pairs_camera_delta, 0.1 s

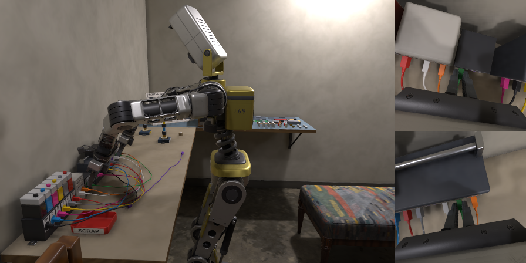R -435 124 1560, -42 87 25, 5 -26 96, 11. L -455 220 1198, -42 87 24, 4 -25 97, 11. Base. Camera 579, 1 -97 -26

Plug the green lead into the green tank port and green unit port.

R: position x=+1 y=-1 z=+1 grip=+15 | L: position x=+0 y=+0 z=+0 grip=+15 | base forward=+0 left=+0 turn_left=+0.0
